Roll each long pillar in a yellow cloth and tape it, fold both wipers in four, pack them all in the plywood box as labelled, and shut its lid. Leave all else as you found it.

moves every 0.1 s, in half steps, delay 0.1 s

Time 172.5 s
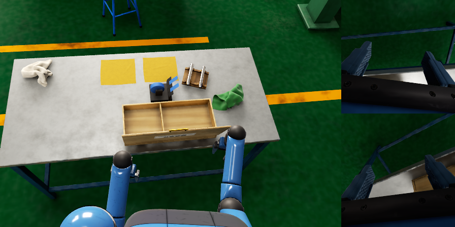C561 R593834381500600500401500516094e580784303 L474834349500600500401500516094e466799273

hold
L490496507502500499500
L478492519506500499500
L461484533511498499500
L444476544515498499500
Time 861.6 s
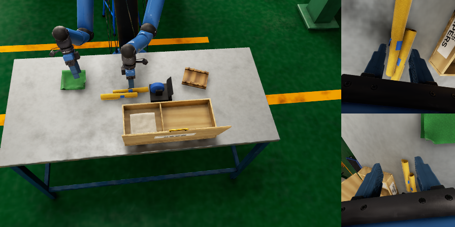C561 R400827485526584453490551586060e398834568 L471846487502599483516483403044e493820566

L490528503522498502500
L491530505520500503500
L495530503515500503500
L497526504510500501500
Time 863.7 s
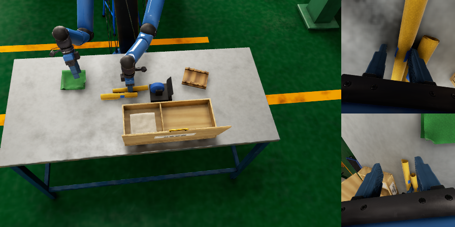C561 R400827485526584453490551586060e398834568 L468859490500600500517500402041e493818564

L499508503
hold
hold
hold
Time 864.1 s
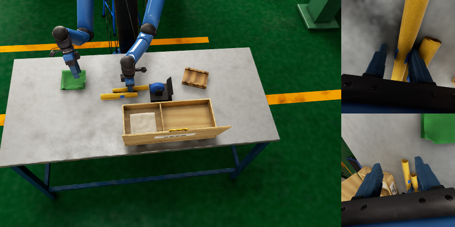C561 R400827485526584453490551585060e398834568 L468860490500600500517500402041e493818564

L501502497500500500494
L502502495500500500487
L502502495
L502502495500500500460
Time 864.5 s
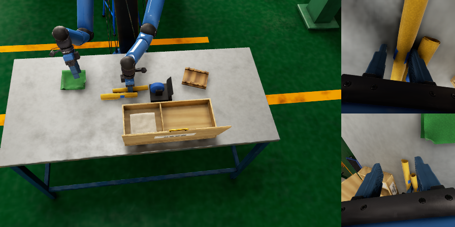C561 R400827485526584453490551586060e398834568 L469860489500600500517500402041e493817563

L502500495
L500500496
hold
hold
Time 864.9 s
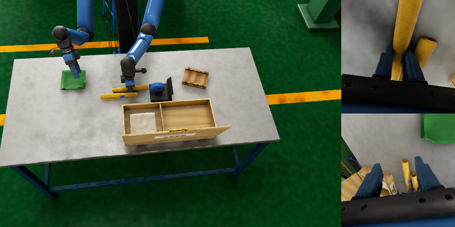C561 R400827485526584453490551585060e398834568 L469860488500600500517500402023e493817563

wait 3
L502502499500500500500
hold
hold
L500496500
L500488500
L501478502
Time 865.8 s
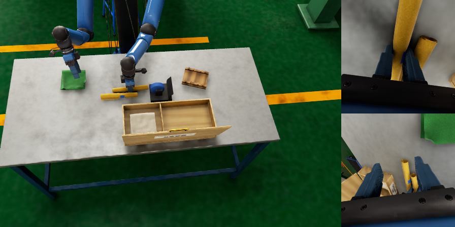C561 R400827485526584453490551586060e398834568 L469859488500600500517500402023e493817563

L499468503497500499500
L499464503495500498500
R499498503 L499464503493500499500
L500470500495500498500
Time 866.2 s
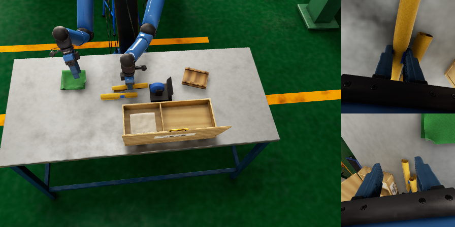C561 R400827485526584453490551586060e398834567 L469853488500600497517497402023e493817563

L500480500497500499500
L500488500
hold
hold
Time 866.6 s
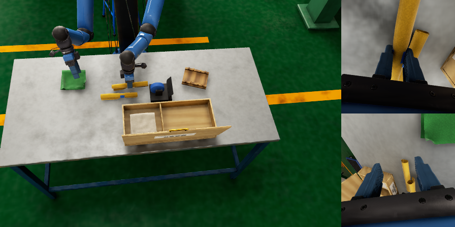C561 R400827485526584453490551586060e398834568 L469850488501600496517496402023e492817563

hold
L501478502493500499500
L503458501485500497500
L506440499479500495500
L512430496477500495500
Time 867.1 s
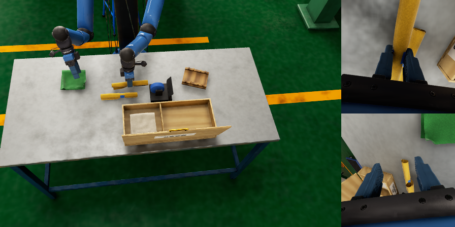C561 R400827485526584453490551586060e398834568 L469845488502599488517488402023e492818565

L517432493475500495500
L523444492478500496500
L535454485485502497500
L548458479489502497500
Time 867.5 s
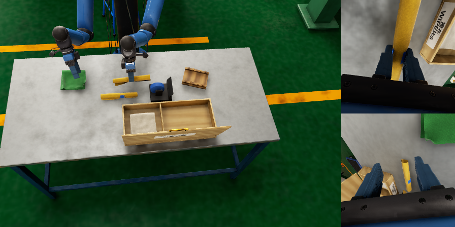C561 R400827485526584453490551586060e398834568 L473831486505596471516470406023e493820566

L560460472490500499500
L570464469488500499500
L573472467487502498500
L571480468489502497500
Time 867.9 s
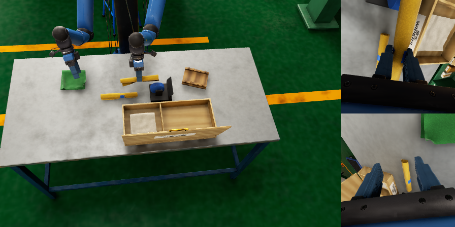C561 R400827485526584453490551586060e398834568 L487824480506593463515463408023e499818563

L567486468492500498500
L565492469493500499500
L565496469495502498500
L566498471497502499500
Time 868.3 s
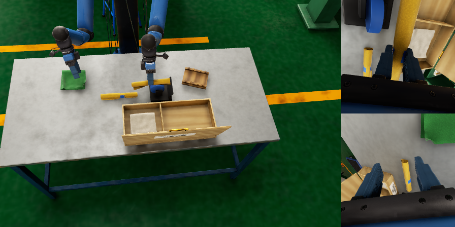C561 R400827485526584453490551586060e398834568 L502822473506590458514457411023e507817560

L566498471497502499500
L565498469496502500500
L564498467
L566498467497500499500
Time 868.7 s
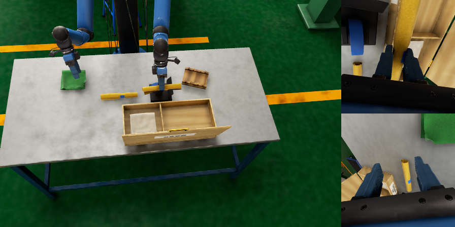C561 R400827485526584453490551586060e398834568 L517822466506589456513455411023e514814557

L564498467496502497500
L563498466495502498500
L558500464
L555500463497500499500
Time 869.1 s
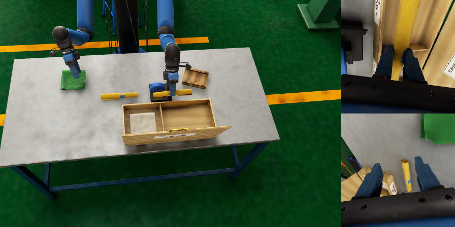C561 R400827485526584453490551586060e398834568 L531823458506588453511453412023e521810554

L551502463495500498500
L548508463493500499500
L543518458493502499500
L541526458493500499500
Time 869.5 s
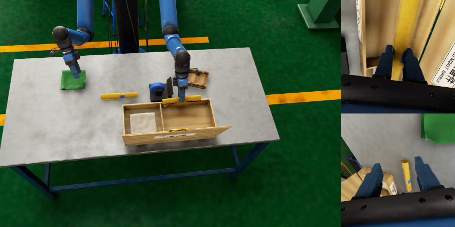C561 R400827485526584453490551586060e398834568 L542826449506587450511450414023e526805550

L537534455492500498500
L535540456492500498500
L527534462
L518522474496500500500
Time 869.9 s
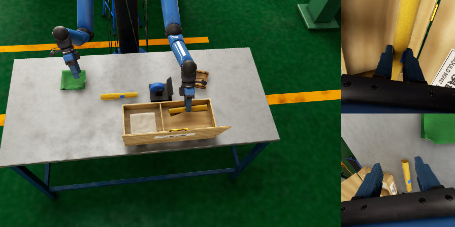C561 R400827485526584453490551586060e398834568 L551835439507584446510446417023e530798547

L507508487
hold
hold
L499496503
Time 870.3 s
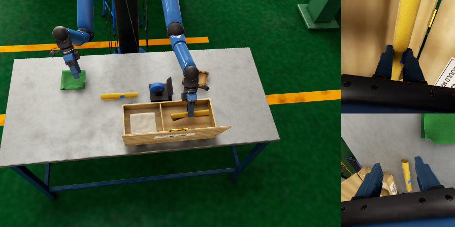C561 R400827485526584453490551586060e398834568 L553837436506583445510444417023e531797546

hold
hold
L499502498
L500510496
L498518492497500499500
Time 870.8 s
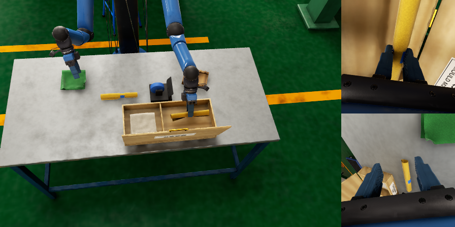C561 R400827485526584453490551586060e398834568 L553838436506583445510445417023e531796546

L499524489
L500528491497500499500
L500528496
L500530500
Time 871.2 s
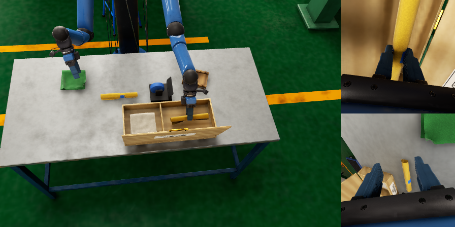C561 R400827485526584453490551586060e398834568 L553844433507582444510443418023e531794545

L500528500
L499524503
L499516503
hold
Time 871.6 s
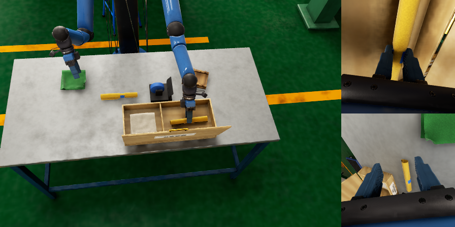C561 R400827485526584453490551586060e398834568 L552851433507582444510443418023e531793544

L500498500
hold
hold
hold
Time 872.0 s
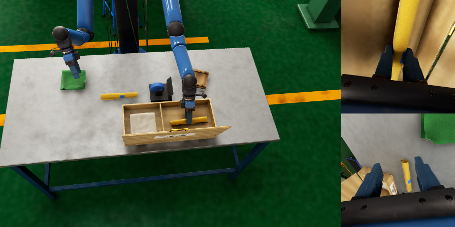C561 R400827485526584453490551586060e398834568 L552852433507582444510443418023e531793544

hold
L499500503
L499502503
L500504500
L500504500
L500502500
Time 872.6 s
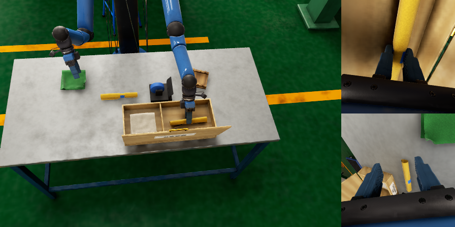C561 R400827485526584453490551586060e398834568 L552853433507582444510443418023e531792544

L499504503
L499504503
L499506503
L501504502
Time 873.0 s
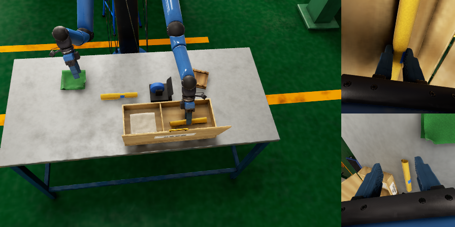C561 R400827485526584453490551586060e398834568 L552855434507582444510443418023e531792544

L500502500
L500504500
L498502501
L499500503
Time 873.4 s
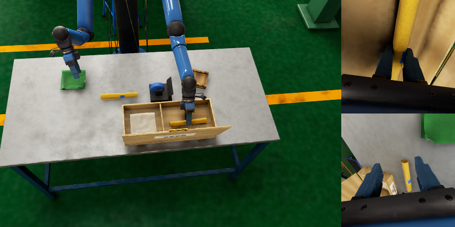C561 R400827485526584453490551586060e398834568 L552856434507582444510443418023e531791543

L499502503
hold
hold
L498504501500500500510
L497502499500500500508
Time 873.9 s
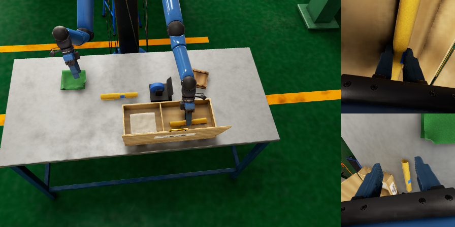C561 R400827485526584453490551585060e398834568 L552856434507582443510443419023e531791543

L498502496
L499500494500500500512
L499498494
L498502496
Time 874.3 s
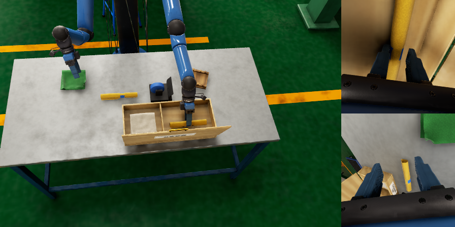C561 R400827486526584453490551585060e398834568 L552856433507582443510443419031e531787542

hold
L499500498500500500505
L498494501
L499486507498500501506
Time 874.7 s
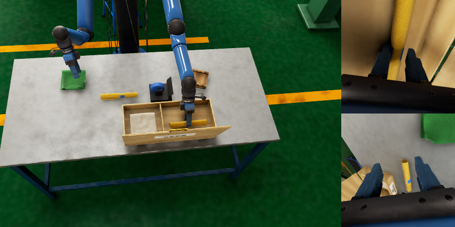C561 R400827485526584453490551586060e398834568 L552855432507582443510443419036e531788542

L499480514
L498474517
L498480513
hold
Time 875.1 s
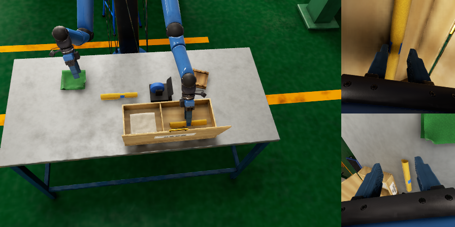C561 R400827486526584453490551585060e398834568 L552851435507582443510442419037e530798547

hold
hold
hold
L500478504502500499500
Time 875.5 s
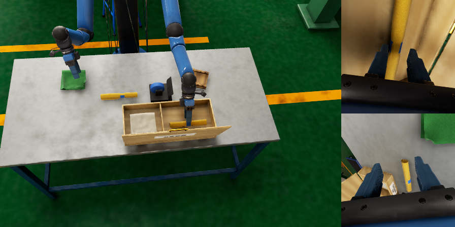C561 R400827485526584453490551586060e398834568 L552851435507582443510442419037e530798547

L499454512503500501504
L494438519504500500500
L487432527506500499506
L469434535507500501500
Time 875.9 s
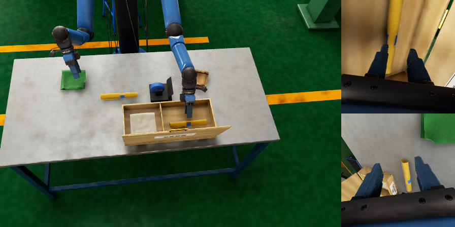C561 R400827485526584453490551586060e398834568 L550839439507583445510445417043e529801549

L448440542507500501500
L427448546507500501500
L417456547508500502504
L414472547510500501500
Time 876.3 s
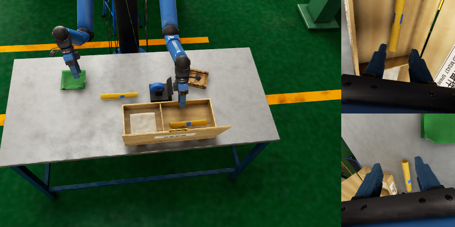C561 R400827485526584453490551586060e398834568 L536827449506586449510449415047e523807552

L414486542510500501500
L415496537509500500500
L414502535509502500500
L410502535508502502500
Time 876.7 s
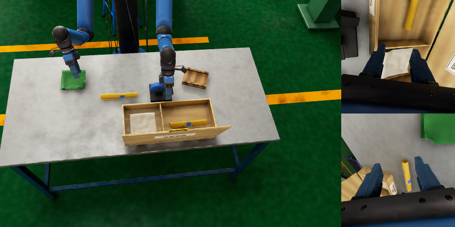C561 R400827485526584453490551586060e398834568 L518825457506589455510455411047e513811554

L407502534508500502503
L406502533510500501500
L407502530510502501504
L409502529508502502500
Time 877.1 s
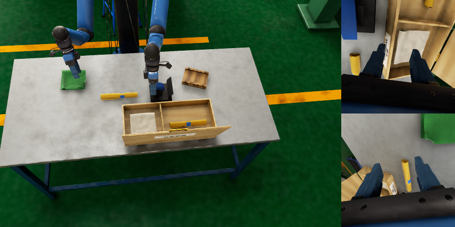C561 R400827485526584453490551586060e398834568 L497826465505592461510461409051e504812556

L412502527507500501500
L417504527510500501500
L419506526513502502500
L420522525516502500500
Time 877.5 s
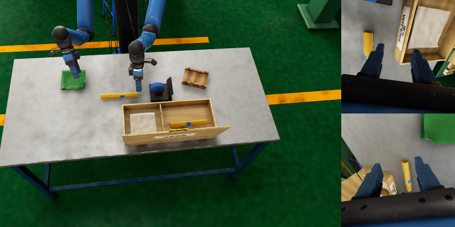C561 R400827485526584453490551586060e398834568 L478827470504595468510467406051e495811556

L425538525519500501503
L428554523520500503500
L432564521518500504500
L448558517515500503500
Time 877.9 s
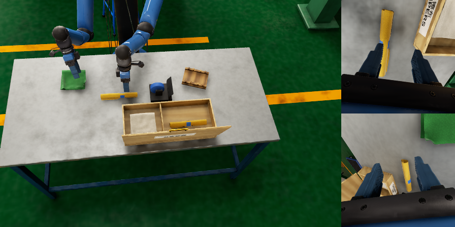C561 R400827485526584453490551586060e398834568 L462838475502598481510481402054e487808556

L464540513510500501500
L481520506505500502500
hold
hold
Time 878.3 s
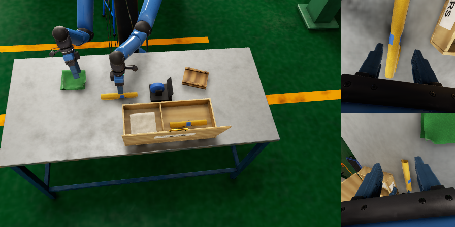C561 R400827485526584453490551586060e398834568 L457844477502599487511487401054e485807556

hold
L498508501503500501500
L496516500507500501497
L493526499510498501500
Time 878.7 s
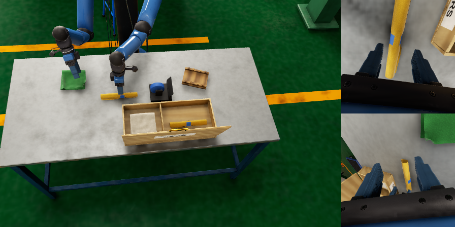C561 R400827485526584453490551586060e398834568 L457846477501599489511489401054e485806555

L493532499510498501500
L496534500512498501500
L496534502510500501494
L498534501505500502500
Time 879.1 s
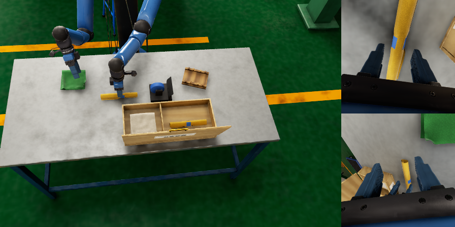C561 R400827485526584453490551586060e398834568 L455853477500600498512498401045e485801552

L500536500503500501500
L500528500503500501500
L500518500
L500510500
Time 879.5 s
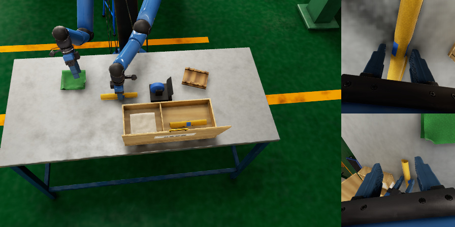C561 R400827485526584453490551586060e398834568 L455860477500600500512500401045e485800551

hold
hold
hold
L500498500500500500489
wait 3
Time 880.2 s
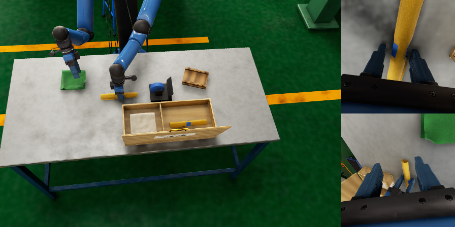C561 R400827485526584453490551586060e398834568 L455860477500600500512500401045e485800551

hold
hold
L501500502500500500466
hold
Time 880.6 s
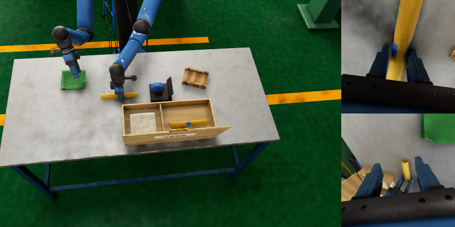C561 R400827485526584453490551586060e398834568 L455860477500600500512500401027e485800551

hold
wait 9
L500494500
L500488500
L500478500
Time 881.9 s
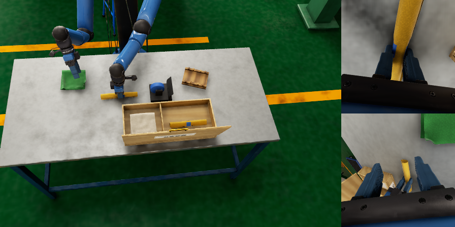C561 R400827485526584453490551586060e398834568 L455859477500600500512500401023e485800551

L500472500497500499500
L500470500496500500500
L500468500496500500500
L500472500496500500500
